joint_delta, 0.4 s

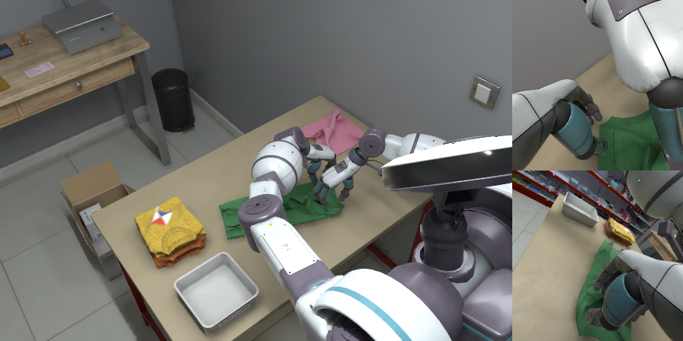R joints 26 55 -20 107 79 -63 -43, 578 -316 74, 6 1 -100, 45 89 3, 39, tips 21 28 153, 30 88 154, 6 88 155. L joints 82 -12 -89 42 104 -52 -57, 692 -377 59, -1 -5 -100, 13 99 -5, 36, tips 21 -30 153, 30 -86 155, 6 -86 154. Torso joints 538. Base. Camera -140 536 1307, 57 -42 -70, -63 -77 -5

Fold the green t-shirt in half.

R491495496488497511486500t500501500i500500500m500500500 L490494502485498502488500t500500500m500499500 B500500500
